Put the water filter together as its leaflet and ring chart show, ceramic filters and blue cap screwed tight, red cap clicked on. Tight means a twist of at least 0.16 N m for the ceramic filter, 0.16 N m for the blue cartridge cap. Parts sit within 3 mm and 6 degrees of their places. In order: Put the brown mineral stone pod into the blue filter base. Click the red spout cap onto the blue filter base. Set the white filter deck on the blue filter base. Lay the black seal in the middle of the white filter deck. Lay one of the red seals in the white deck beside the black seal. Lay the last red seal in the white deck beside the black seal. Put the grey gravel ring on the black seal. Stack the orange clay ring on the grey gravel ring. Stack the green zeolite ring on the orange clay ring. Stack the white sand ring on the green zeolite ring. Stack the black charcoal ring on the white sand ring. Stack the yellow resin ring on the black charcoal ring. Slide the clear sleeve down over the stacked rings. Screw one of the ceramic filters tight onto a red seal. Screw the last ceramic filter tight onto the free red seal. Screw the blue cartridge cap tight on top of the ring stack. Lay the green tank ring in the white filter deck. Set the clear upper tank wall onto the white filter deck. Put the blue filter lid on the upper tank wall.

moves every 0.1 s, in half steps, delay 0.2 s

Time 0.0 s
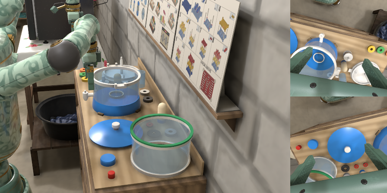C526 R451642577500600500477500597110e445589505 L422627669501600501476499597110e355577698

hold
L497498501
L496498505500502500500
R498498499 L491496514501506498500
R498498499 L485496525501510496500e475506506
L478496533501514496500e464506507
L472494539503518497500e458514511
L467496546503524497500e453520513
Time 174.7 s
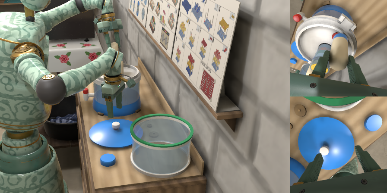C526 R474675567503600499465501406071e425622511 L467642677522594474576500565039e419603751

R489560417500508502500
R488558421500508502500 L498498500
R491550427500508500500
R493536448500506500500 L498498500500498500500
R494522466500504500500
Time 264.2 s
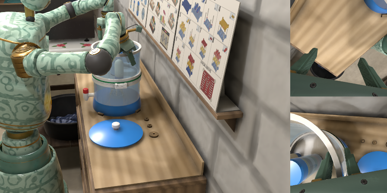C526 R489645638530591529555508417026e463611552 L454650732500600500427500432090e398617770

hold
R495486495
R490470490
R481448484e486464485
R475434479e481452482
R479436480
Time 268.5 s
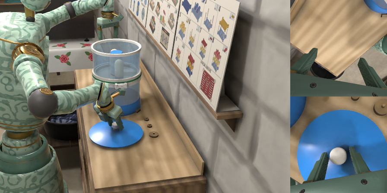C526 R475698589525590534580500440033e424631511 L454650732500600500427500432090e398617770

R500498500
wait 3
R500486500500500500490
R500472500
R500448498
R502426498500502500500
R509408498500504500500
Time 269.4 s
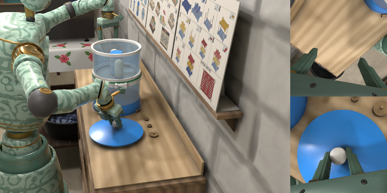C526 R475694589525591534580500440033e423629510 L454650732500600500427500432090e398617770

R515394495500504500500
R517390497500506500500
R514390499500508500500e517480505
R510388500500510500500
R506386503502512498500
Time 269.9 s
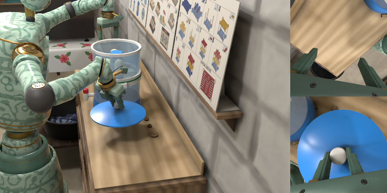C526 R478668588527591533577500437033e424624510 L454650732500600500427500432090e398617770

R503388507503512496500
R502388513503512496500
R502390521503514496500
R501392529503514496500e549456533
R499404540503514496500e549448542 Le500498500
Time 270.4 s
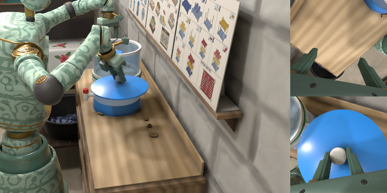C526 R480638590532589531570500428033e433618515 L454650732500600500427500432090e398617770

R496420554502514498500
R495440574502516500500
R492456590500516500500
R486474599498514500500
R485484603500512500500
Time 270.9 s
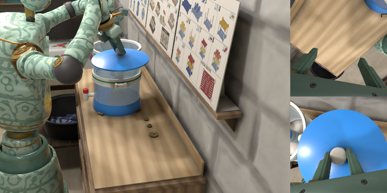C526 R480617605537589527559500419033e447603531 L455650732500600500427500432090e398617770

R485494605500512502500
R485498607500512502500
R485502607500512502500
R483504607500512502500
R484504601500510502500
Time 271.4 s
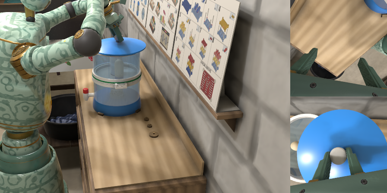C526 R476614633539590521548499412033e457589556 L455650732500600500427500432090e398617770

R485502591502508502500
R490502567502506502500
R492502541502504500500
R497500518
hold
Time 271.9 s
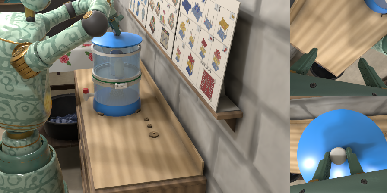C526 R473615656539591517540500408033e459583578 L454650732500600500427500432090e398617770

hold
hold
R496508501
R496518501
R496520501
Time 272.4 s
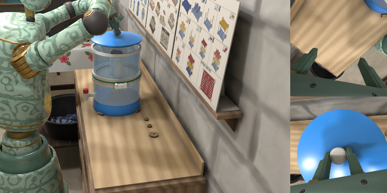C526 R472616657539590517540500408033e459583578 L454650732500600500427500432090e398617770

R496516499
R498512500
R498510500
R498512500
R498512500
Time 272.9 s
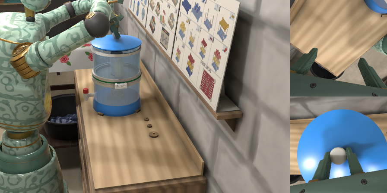C526 R472621658539590517540500408033e460586578 L454650732500600500427500432090e398617770

R498508500
R498506500
hold
hold
hold
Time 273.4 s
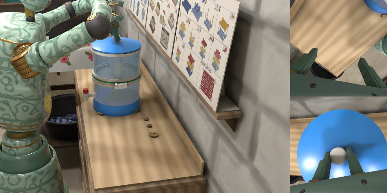C526 R472624658539590517540500408033e461587578 L454650732500600500427500432090e398617770

R498498498500500500515
R498498498500500500510
hold
hold
R500492500
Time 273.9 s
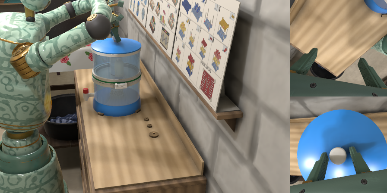C526 R472624657539591517540500408043e461587578 L454650732500600500427500432090e398617770

R500480500
R498470500
R498462498
R503464482
R507474463
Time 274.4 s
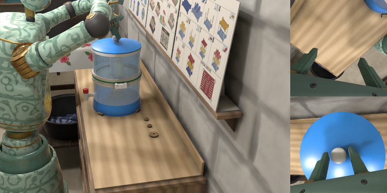C526 R472619657539591517540500408043e459584578 L454650732500600500427500432090e398617770

R513490437500500500506
R521502416
R524514403500500500513
R525522399
R525528399498500500513
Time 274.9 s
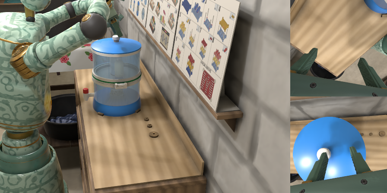C526 R476616640539590518540501408062e458587561 L454650732500600500427500432090e397617770

R525532399
R524534401498502500512
R522534400
R522534400500500502503
R524534401
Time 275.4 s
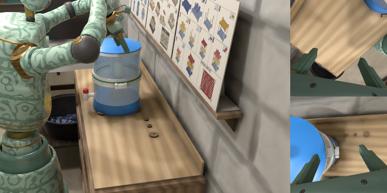C526 R482624615539590517540500408087e452601537 L454650732500600500427500432090e397617770

R524532405
R522528413
R517524430
R511516453
R505508474
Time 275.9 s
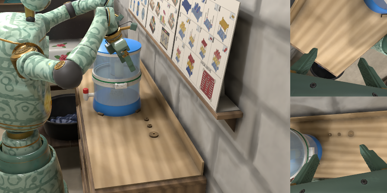C526 R489633589538591518540501408090e439614520 L454650732500600500427500432090e397617770

R502502490
hold
hold
hold
R498498500500500498500
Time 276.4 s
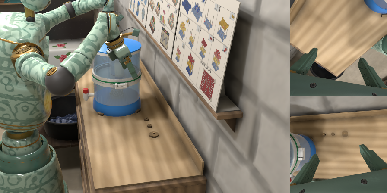C526 R490634585538591517540500408090e437615518 L454650732500600500427500432090e398617770

hold
hold
hold
hold
hold
hold
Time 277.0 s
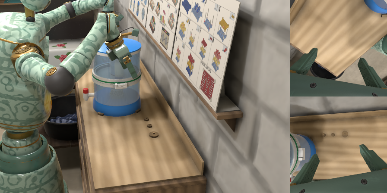C526 R490634585539590517540500408090e437615518 L454650732500600500427500432090e398617770

hold
hold
hold
hold
hold
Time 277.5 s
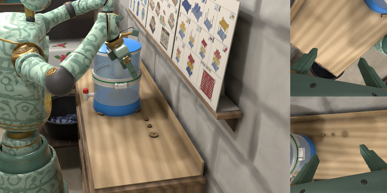C526 R490634585539590517540500408090e437615518 L454650732500600500427500432090e398617770

done
